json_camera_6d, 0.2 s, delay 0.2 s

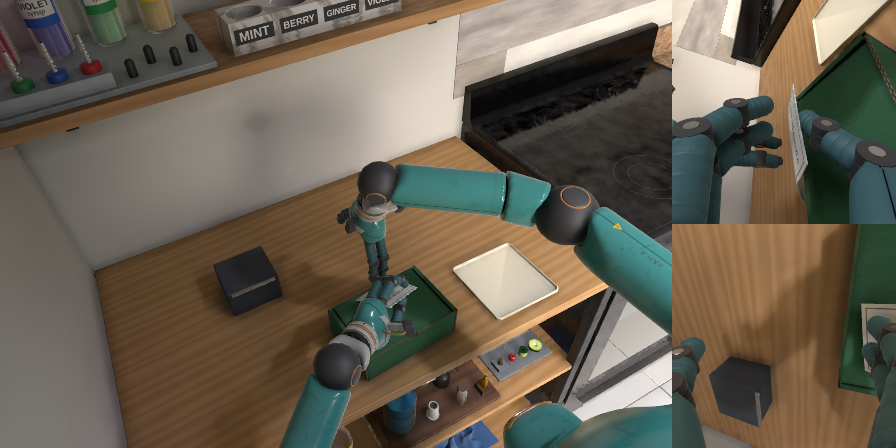R 48 46 1059, -10 49 87, 50 78 -38, 126, tips 0 -74 146, 12 72 146, -12 72 147. L 119 130 963, 50 -38 78, 23 93 30, 17, tips 0 18 146, 12 -16 146, -12 -16 147. Base. Camera 1799, -8 -73 -68
{"right": {"position": [0.048, 0.046, 1.059], "rotation": [0.863, -0.390, 0.321, 0.495, 0.779, -0.385], "gripper": 0.126, "thumb": [0.000, -0.074, 0.146], "index": [0.012, 0.072, 0.146], "middle": [-0.012, 0.072, 0.147]}, "left": {"position": [0.119, 0.130, 0.963], "rotation": [0.834, -0.027, -0.551, 0.229, 0.926, 0.301], "gripper": 0.017, "thumb": [0.000, 0.018, 0.146], "index": [0.012, -0.016, 0.146], "middle": [-0.012, -0.016, 0.147]}, "base": [0.000, 0.000, 0.000]}

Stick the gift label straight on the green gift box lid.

{"right": {"position": [0.049, 0.046, 1.059], "rotation": [0.863, -0.390, 0.321, 0.495, 0.779, -0.385], "gripper": 0.126, "thumb": [0.000, -0.073, 0.146], "index": [0.012, 0.072, 0.147], "middle": [-0.012, 0.072, 0.147]}, "left": {"position": [0.119, 0.136, 0.966], "rotation": [0.730, 0.068, -0.680, 0.194, 0.933, 0.302], "gripper": 0.017, "thumb": [0.000, 0.018, 0.145], "index": [0.012, -0.016, 0.146], "middle": [-0.012, -0.016, 0.147]}, "base": [0.000, 0.000, 0.000]}
